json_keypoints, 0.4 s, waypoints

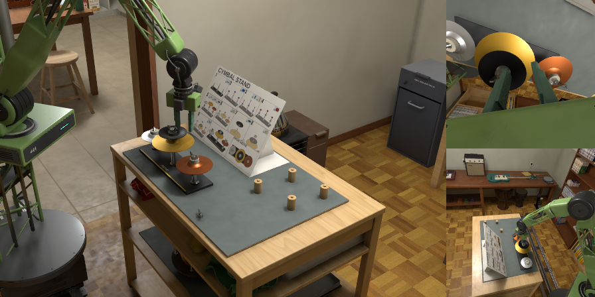R 752 57 937, 0 0 -100, 100 -6 0, 40. Base. Camera 1407 -1446 1805, -28 82 -50, 95 32 0
{"arm": {"points": [752.7, 57.7, 1056.6, 722.4, 59.2, 936.6, 782.4, 55.6, 936.5]}, "base": [0.0, 0.0, 0.000]}

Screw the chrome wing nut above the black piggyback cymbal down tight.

{"arm": {"points": [740.4, 32.2, 1056.6, 710.1, 29.4, 936.7, 769.8, 34.6, 936.5]}, "base": [0.5, -0.3, 0.000]}
